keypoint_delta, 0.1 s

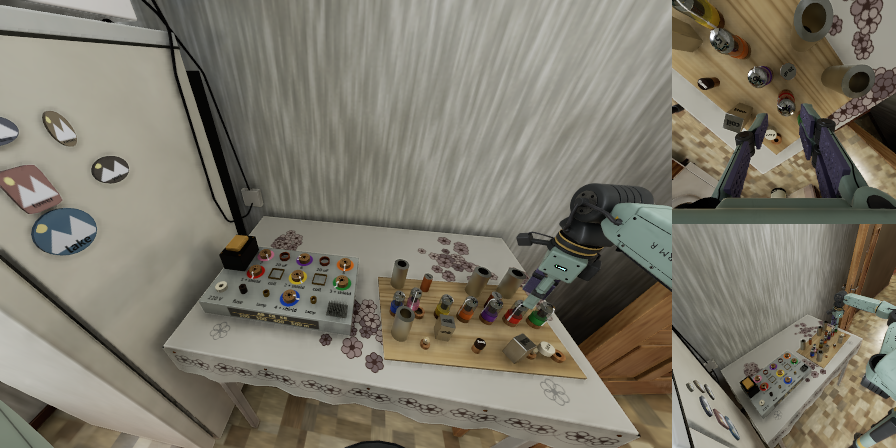R 464 439 332, 0 100 0, 74 0 67, 41. Base. Head 24 35. Camera 567, 0 58 82, 100 0 0

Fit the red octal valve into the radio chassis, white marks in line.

R500506500498500502502500498 B500500500
